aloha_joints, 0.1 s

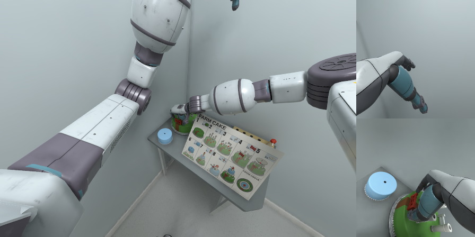R joints 103 23 -123 97 45 -25 46, 697 82 92, 21 -1 -98, 50 86 10, 44, tips 22 14 153, 21 102 154, 9 55 88. L joints 83 4 -24 100 36 -84 37, 733 -119 719, 38 -55 -74, -79 22 -57, 119, tips 22 14 152, 30 -130 154, 6 -130 154. Torso joints 559. Base. Camera 122 10 689, 70 9 -71, 13 -99 0
[1.449, 0.071, -0.426, 1.741, 0.630, -1.466, 0.646, 1.00, 0.022, 0.014, 0.152, 0.030, -0.130, 0.154, 0.006, -0.130, 0.154, 1.803, 0.410, -2.144, 1.696, 0.784, -0.428, 0.802, 0.37, 0.022, 0.014, 0.153, 0.021, 0.102, 0.154, 0.009, 0.055, 0.088, 0.559, 0.000, 0.000, 0.000]

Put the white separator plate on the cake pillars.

[1.450, 0.071, -0.426, 1.742, 0.630, -1.467, 0.647, 1.00, 0.021, 0.013, 0.152, 0.030, -0.130, 0.154, 0.006, -0.130, 0.154, 1.862, 0.413, -2.162, 1.725, 0.832, -0.425, 0.797, 0.37, 0.022, 0.013, 0.153, 0.021, 0.103, 0.154, 0.009, 0.054, 0.093, 0.559, 0.000, 0.000, 0.000]
